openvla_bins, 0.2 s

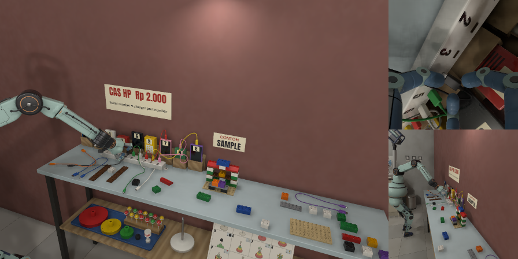R -404 125 1627, 25 33 91, 21 -94 28, 27, tips 0 -21 133, 18 11 133, -19 10 133. Base. Camera 829, 4 -92 -39

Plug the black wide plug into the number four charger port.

127 130 127 130 132 127 49 128 128 128 128 128 128 128 128 128 128 128 128
